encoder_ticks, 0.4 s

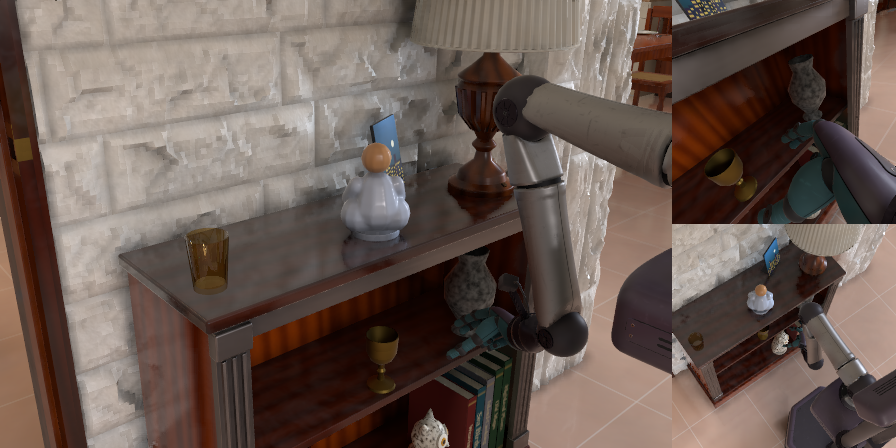R joints 4 86 -1 112 7 -79 69, 509 -30 143, 69 41 -60, 51 -86 0, 89, tips 15 -5 124, 24 99 125, 6 99 126, -10 40 66, -22 39 59. Torso joints 603. Camera -181 843 800, 71 -60 -37, -64 -77 0
2091,3029,2039,3321,2133,1148,2837,89,15,-5,124,24,99,125,6,99,126,-10,40,66,-22,39,59,603

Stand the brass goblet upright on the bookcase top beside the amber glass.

2062,3059,2060,3194,2179,1242,2808,89,15,-5,124,23,99,125,6,99,126,-10,40,65,-22,39,59,601
